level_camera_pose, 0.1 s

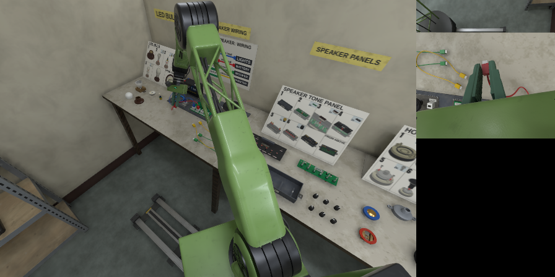R -205 651 863, -19 84 -51, -93 0 36, 15. Base. Camera 785, 0 74 68, 100 0 0
R449663466481584449407500536015 B500500500

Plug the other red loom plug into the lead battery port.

R451658474485592464408500539000
